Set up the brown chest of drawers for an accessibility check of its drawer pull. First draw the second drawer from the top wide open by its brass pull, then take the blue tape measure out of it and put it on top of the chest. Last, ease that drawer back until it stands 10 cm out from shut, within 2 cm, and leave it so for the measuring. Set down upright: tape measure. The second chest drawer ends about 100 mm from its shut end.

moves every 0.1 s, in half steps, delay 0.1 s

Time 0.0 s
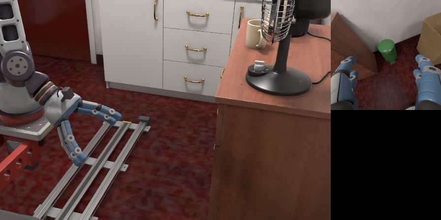C532 R466643448574563477453525415126t518426647i518574647m482574647r482426647e391536522

hold
R507504512499498504500t500504500i500496500m500496500r500504500
R517512531498492508500t500507500i500493500m500493500r500507500
R531524557497486514500t500510500i500491500m500491500r500509500
R543532577494480517500t500510500i500490500m500490500r500510500
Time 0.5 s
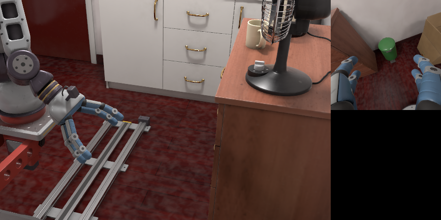C532 R468645452573565479455523414120t518432647i518568647m482568647r482432647e392536523

R549538591491476520500t500508500i500490500m500490500r500510500
R550540597490472522500t500506500i500489500m500489500r500511500
R551540600488470522500t500505500i500489500m500489500r500511500
R553540600488470522500t500506500i500489500m500489500r500511500
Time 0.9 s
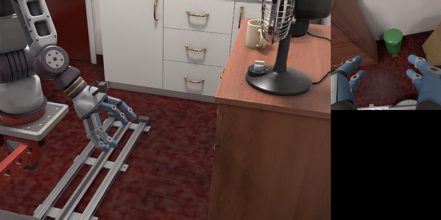C532 R478653470566574486468511406096t518443647i518555647m482555647r482445647e396536527

R553542600486468521500t500507500i500489500m500489500r500511500
R553540600485468519500t500507500i500489500m500489500r500511500
R551540600483466516500t500508500i500489500m500489500r500511500
R551540600483466516500t500508500i500489500m500489500r500511500
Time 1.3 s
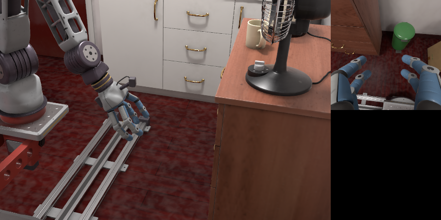C532 R489661491557582491488498401075t518451647i518542647m482542647r482458647e403536530

R552540598482466514500t500509500i500495500m500495500r500505500
R551540600482466514500t500508500i500495500m500495500r500505500
R551540601481466512500t500509500i500496500m500496500r500504500
R551540601479468509500t500505500
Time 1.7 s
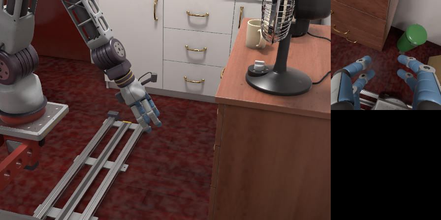C532 R499670511549587493513485402056t518462647i518534647m482534647r482466647e414539534

R549540601480468507500t500505500
R551540601480468507500t500504499i500494499m500494499r500506499
R551538601478468505500t500511497i500484496m500484496r500516496
R551538601477468502500t500502499i500498499m500498499r500501499
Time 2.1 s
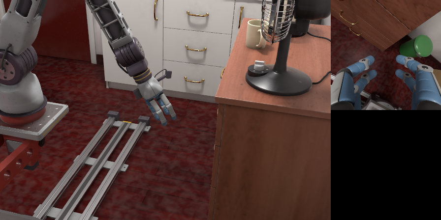C532 R509678531546588490535472411044t518469646i518528647m482528647r482472647e427543542

R549538601475468500500t500499501i500505501m500505501r500495501
R548540603476468498500
R548540605474470496500
R550540603475472494500r500498500
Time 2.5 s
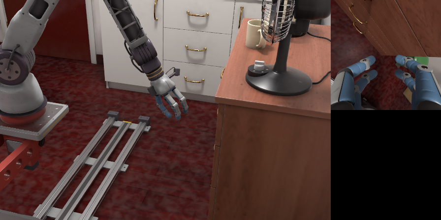C532 R519687552548586485554458427043t518470647i518529647m482529647r482471647e439551554

R550540603474472489500
R548540603474472487500
R546542604473472485500
R548542603473474483500
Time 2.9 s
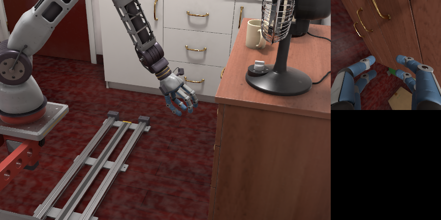C532 R529695573557580480562442448044t518470647i518530647m482530647r482470647e449561570

R546542602474476481500
R546542602474478479500
R545542600477478478500
R542542595479480476500
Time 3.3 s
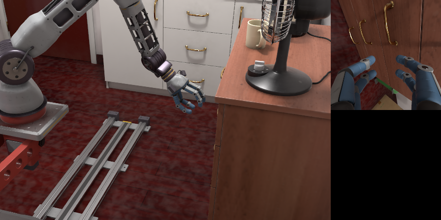C532 R539703594570567476561426470044t518470647i518530647m482530647r482469647e456575587

R536534579483484477500
R527526558488488481500
R516514535493492488500
R507506514
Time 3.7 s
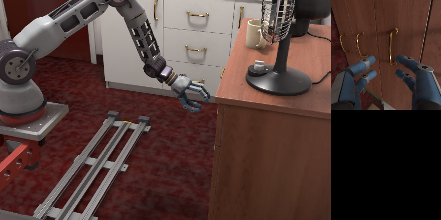C532 R546709608581554477552416485044t518470647i518530647m482530647r482469647e459590599

hold
hold
hold
R524510496t500503500i500497500m500497500r500502500
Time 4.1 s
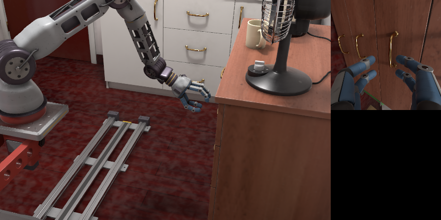C532 R547709609582553477551415486044t518470647i518530647m482530647r482469647e459592600

R551522492t500506500i500495500m500495500r500505500
R575534488i500495500m500495500
R582534488t500506500i500495500m500495500r500505500
R575532488i500495500m500495500r500505500
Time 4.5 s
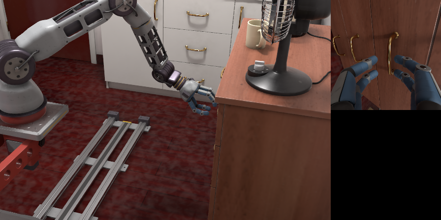C532 R558714607582553477551415486034t518475647i518525647m482525647r482474647e464598599

R556524491502498499500t500501500i500498500m500498500r500501500
R530512495t500508498i500489497m500489497r500511497
Rt500501500i500499500m500499500r500502500
hold
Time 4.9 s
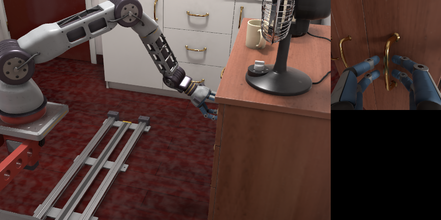C532 R567718606582553478551415485021t518482646i518518646m482518646r482481645e469606596

hold
R500500500
Rt500504500i500496500m500496500r500503500
Rt500505500i500495500m500495500r500505500
Rt500505500i500495500m500495500
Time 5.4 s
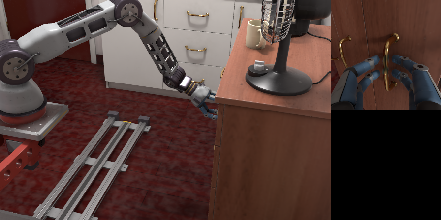C532 R567718606582553478551415486024t518480647i518520647m482520647r482479646e469606595

Rt500505500i500495500m500495500r500505500
Rt500505500i500495500m500495500r500505500
Rt500505500i500495500m500495500r500505500
Rt500505500i500495500m500495500r500505500
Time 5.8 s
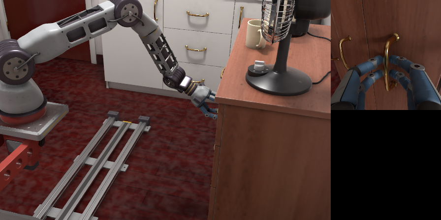C532 R567718606582553478551415486011t518487647i518514647m482514647r482485647e469606595

Rt500505500i500495500m500495500r500505500
Rt500505500i500495500m500495500r500505500
Rt500504500i500494500m500494500r500505500
R491500502t500501499i500498499m500498499r500501499
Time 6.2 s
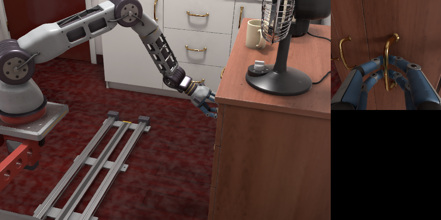C532 R567718606582553478551415486000t518493647i518508647m482508647r482491647e469606595

R476500506t500510495i500486493m500486493r500513494
R455500513t500506498i500493497m500494497r500506498
R434500518
R409500525t500514493i500475487m500475487r500518490
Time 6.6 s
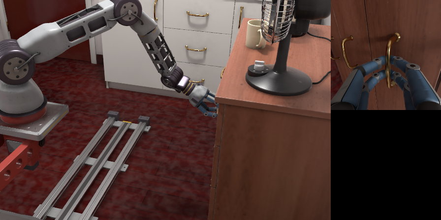C532 R564718606582553478551415485000t518497646i518509648m482509648r482496645e468605596

R396498527t500524483i500458470m500458470r500532476
R389498530t500529478i500451460m500452461r500538468
R389498532i500455463
R391494530r500536470
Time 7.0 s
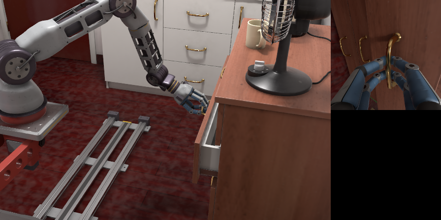C532 R547719611582553478551415485000t518501644i518506647m482508647r482500643e462600603

R393494531
R391494530500500500500t500526481i500455463
R391494532
R391494532
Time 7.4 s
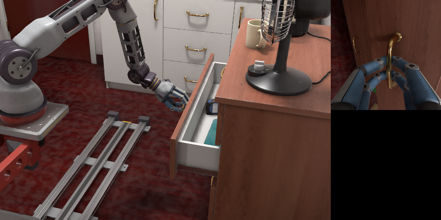C532 R526719617582553478551415485000t518501644i518507648m482508647r482500643e453595612

R391494532i500454461
R391494530
R393494531
R398494530
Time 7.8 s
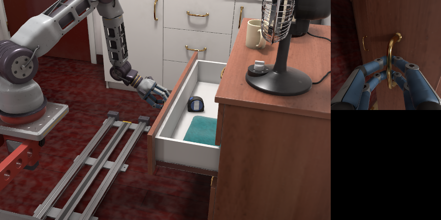C532 R506719622582553478551415486000t518500644i518508648m482508647r482500643e442593621

R406494528
R420494523
R439494520
R459494514
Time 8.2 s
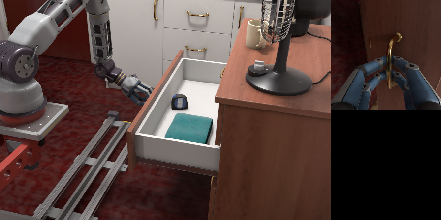C532 R489719627582553478551415486000t518500644i518508648m482508647r482500643e430592629

R477494509
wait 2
R492494506t500520487i500463473m500462474r500528481
R490494506t500504498i500484492m500484493r500507497
R490494506t500494502i500500499m500500499r500493503
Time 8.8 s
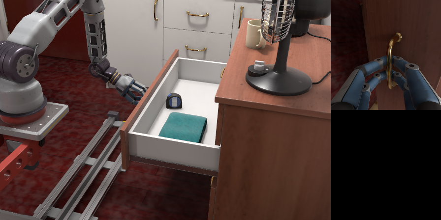C532 R484719628582553478551415486000t518500644i518508648m482508647r482500643e427592631

R490494506t500490502i500503499m500502499r500490503
R488496505t500490501i500504498m500504498r500489502
R491498504t500490501i500506498m500506498r500489501
Rt500490500i500508497m500508497r500489500
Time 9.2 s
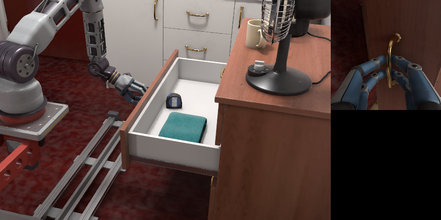C532 R483718629582553478551415485007t518491646i518514648m482514648r482491646e425591632

R491498504t500489501i500510497m500510498r500488501
R484492504500500508500t500489500i500512497m500513498r500488500
R480484507504502517500t500489500i500513499m500512500r500488500
R473472510508502527500t500489500i500510501m500509501r500488500
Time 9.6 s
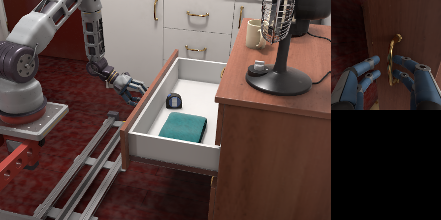C532 R481718630581555478553416486031t518478647i518525645m482525646r482477647e424590632

R470464513511498532500t500489500i500508502m500508501r500488500
R475448516513488532500t500491500i500506502m500506501r500491500
R485440519513480530500t500495500r500495500
R495434519514474528500i500502500
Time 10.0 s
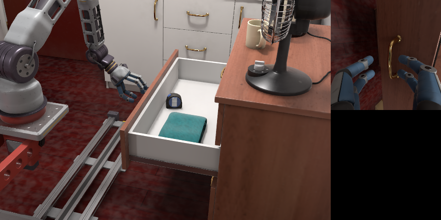C532 R476711632569571484568429482056t518464647i518536647m482536646r482464647e421575623

R503436521514470526500
R512436519514468524500
R518438517515468522500
R525440515514466520500
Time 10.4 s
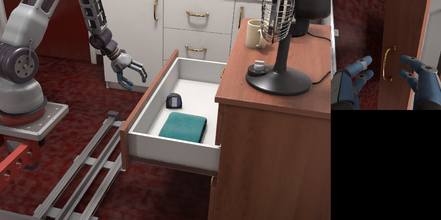C532 R475698637556583504583444491060t518462647i518538647m482537647r482462647e420559606

R530442514514464518500
R536446511513464516500
R541448508511464513500
R546452507509462513500
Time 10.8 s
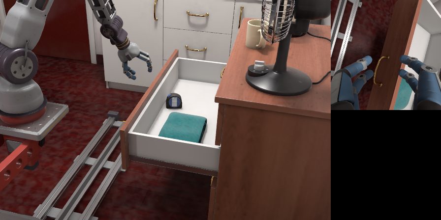C532 R481687640542587524589455508060t518462647i518538647m482537647r482462647e421550591

R548454504508460510500
R553460503506460508500
R553468503506460508500
R551480501504458507500
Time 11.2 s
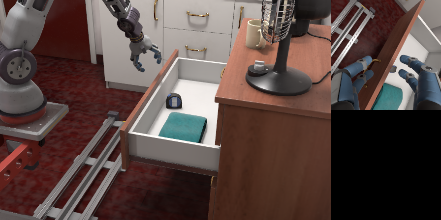C532 R490677642527588538587460530060t518462647i518538647m482537647r482462647e425549583

R550490498502458507500
R549500496500460506500
R547508495498460508500
R544514497498460508500
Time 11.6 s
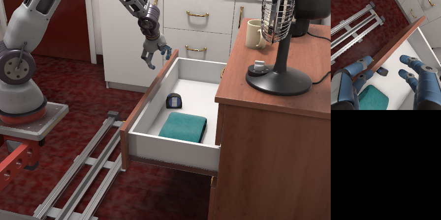C532 R500675641511589545577464553060t518462647i518538647m482537647r482462647e434553580

R544518497498460508500
R543524494498460508500
R541528492498460508500
R539532493498460508500
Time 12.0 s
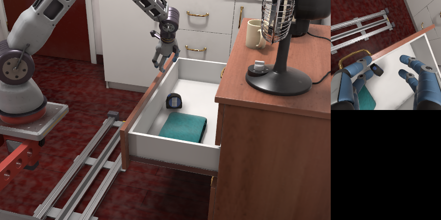C532 R508678640493589544560469573060t518462647i518538647m482537647r482462647e446562581

R539534493496460507500
R539538493496460507500
R539542493496460507500
R539546493496460507500
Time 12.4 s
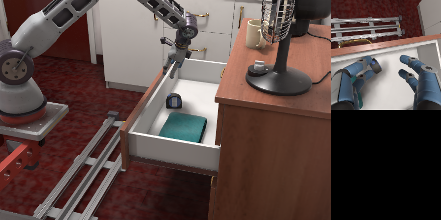C532 R515685639476590538539473588060t518462647i518538647m482537647r482462647e458576584

R537548493494460507500
R535548492495462505500
R533546492495466505500
R526538494497474503500
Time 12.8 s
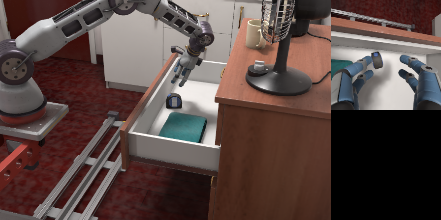C532 R522694637463589526514478597060t518462647i518538647m482537647r482462647e468595587

R517530496497480503500
R509514498
hold
hold
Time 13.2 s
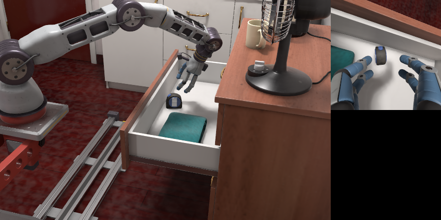C532 R526701635458589518500480598060t518462647i518538647m482537647r482462647e472609590

hold
R492518498500502500500t500502500i500498500m500498500r500502500
R484536496500506498500t500505500i500495500m500496500r500505500
R477552494500506498500m500496500
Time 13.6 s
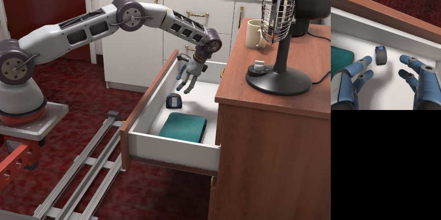C532 R525703635458589518501480598058t518463647i518538647m482537647r482463647e472608589

R475554494500506498500t500509499i500487498m500487498r500513498
R474558496500504500500t500501500i500499500m500499500r500501500
R476554498i500501500m500501500r500499500
R478548498
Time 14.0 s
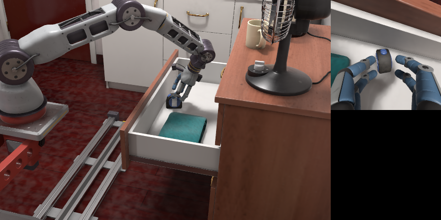C532 R520714634459589520504480598045t518469646i518530646m482530646r482470646e472607590

R484536500m500502500
R490520499
hold
hold
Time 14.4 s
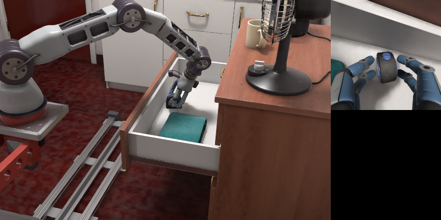C532 R517720634459589520504480598049t518467647i518533646m482533646r482468646e472609590

hold
Rt500504500i500497500m500497500r500503500
Rt500505500i500495500m500495500r500505500
Rt500505500
Rt500505500i500495500m500495500r500505500
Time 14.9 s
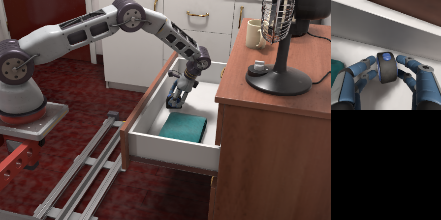C532 R517720634459589520504480598042t518471647i518530646m482530646r482471646e472609590

Rt500505500i500496500m500495500r500504500
Rt500505500i500496500m500495500r500504500
Rt500505500i500496500m500495500r500504500
Rt500500499i500496500m500495500r500504500
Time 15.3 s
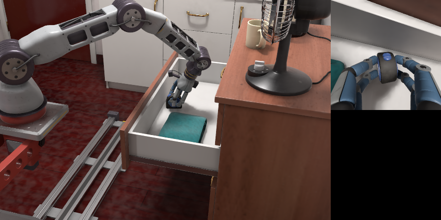C532 R517720634459589520504480598032t518477647i518525646m482524647r482476646e472609590

Ri500499500m500501500r500504500
Rt500507498i500492498m500492498r500507498
Rt500521493i500474490m500473489r500526490
Rt500532485i500458477m500458476r500541477
R504488501t500534482i500454472m500454472r500545472
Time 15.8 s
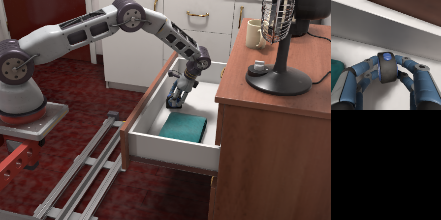C532 R517720634459589520504480598028t518479646i518523646m482522646r482478646e472609590

R508466500500502500500
R515438498498506500500i500456474m500456474
R524414496495514497500
R526408494491522496500
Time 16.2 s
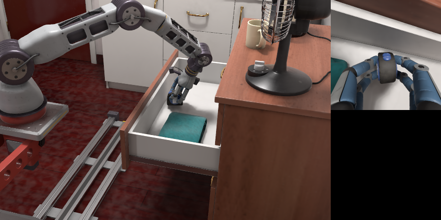C532 R519714634460589520506480598026t518480646i518521646m482521645r482479646e472606590

R527412490487530495500
R526426488487534495500
R524430486487536495500
R524432486489536495500
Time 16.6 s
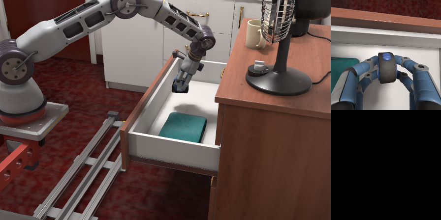C532 R524697632467592520524487596026t518480646i518521646m482521645r482479646e468595587

R524432486489536493500
R524434486489536493500
R524436487489538493500
R524436486491538494500
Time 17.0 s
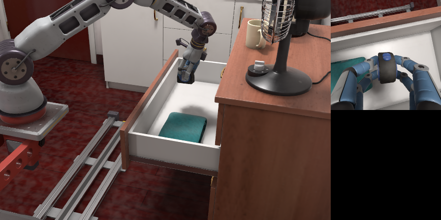C532 R529684629476595521547493588026t518480646i518521646m482521645r482479646e464586584

R524436486494538492500
R525438484494538492500
R525438484496538493500
R525438482496538493500
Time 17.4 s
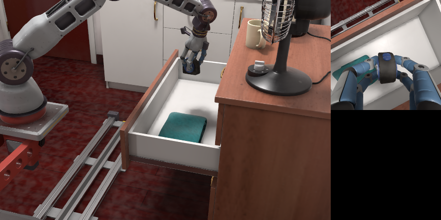C532 R535671626486597521569494572026t518480646i518521646m482521645r482479646e460578581

R526438480498538493500
R528440480498538491500
R528442480498538491500
R526442480500538492500
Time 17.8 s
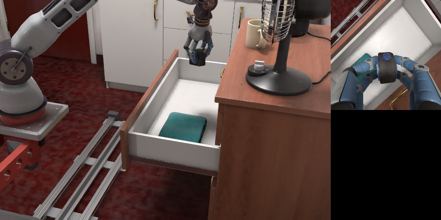C532 R540659622497598521585492551026t518480646i518521646m482521645r482479646e457572578

R526446478500538494500
R527444476501538494500
R527448476502538492500
R527446474504538493500
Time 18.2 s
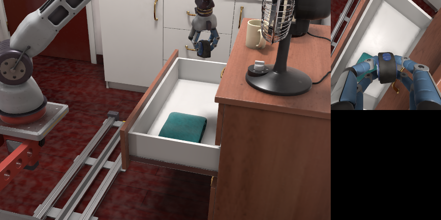C532 R546648618507598521595488527026t518480646i518521646m482521645r482479646e454568575

R528450472504538493500
R528452470504538493500
R529452468504538493500
R532458465506538493500
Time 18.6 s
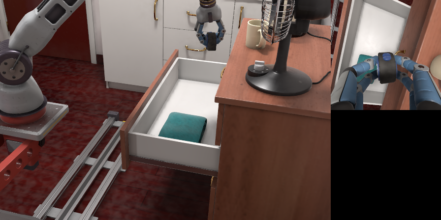C532 R552638612517596520598482500026t518480646i518521646m482521645r482479646e451564572

R533460461506538493500
R534464457508538494500
R535468453507538496500t500534481m500457475
R535472451507538496500
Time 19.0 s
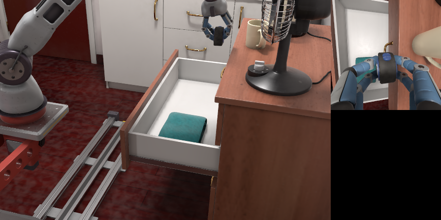C532 R558630604526595518594479473026t518480646i518521646m482521645r482479646e451562568

R536476449507538496500
R538478448508538494500
R538482448508538494500
R538486446508538494500
